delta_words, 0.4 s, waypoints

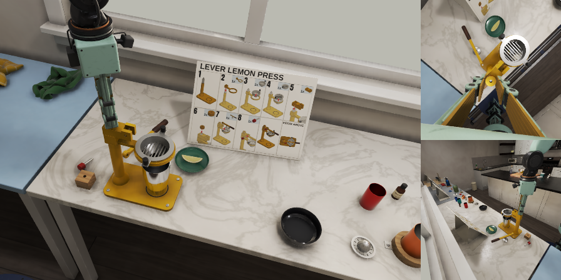R -222 593 659, 1 100 0, 38 -1 -92, 30. Base. Camera 879, 6 71 70, 100 -8 0

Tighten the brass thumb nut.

R left 1 cw 27 tipleft 1 close 29 B500500500
